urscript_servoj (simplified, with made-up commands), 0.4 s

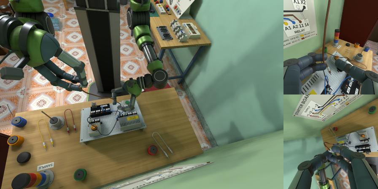R joints -8 13 120 69 -86 128, 522 18 501, 19 58 -79, -4 -80 -59, 0, tips 0 -5 145, 12 10 146, -12 1 144. L joints 14 -9 92 72 -99 1, 479 100 251, 66 -67 -35, -72 -69 -3, 16, tips 0 18 130, 12 -16 130, -12 -16 130. Torso joints 828. Base. Camera 733 119 801, -49 16 -86, 9 99 13
right: servoj([-0.1322, 0.2268, 2.0894, 1.1964, -1.5072, 2.2315])
right: rq_move(255)
right: set_thumb([0.000, -0.005, 0.145])
right: set_index([0.012, 0.010, 0.146])
right: set_middle([-0.012, 0.001, 0.144])
left: servoj([0.2511, -0.1609, 1.6006, 1.2535, -1.7312, 0.0255])
left: rq_move(222)
left: set_thumb([0.000, 0.018, 0.130])
left: set_index([0.012, -0.016, 0.130])
left: set_middle([-0.012, -0.016, 0.130])
set_torso([0.828])
set_base([0.000, 0.000, 0.0000])

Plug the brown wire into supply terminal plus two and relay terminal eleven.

right: servoj([-0.1331, 0.2267, 2.0915, 1.1952, -1.5073, 2.2332])
right: set_thumb([0.000, 0.008, 0.138])
right: set_index([0.012, -0.008, 0.136])
right: set_middle([-0.012, -0.007, 0.140])
left: servoj([0.2894, -0.1725, 1.5915, 1.2647, -1.7578, 0.0156])
left: set_thumb([0.000, 0.017, 0.130])
set_base([0.000, 0.000, 0.0001])
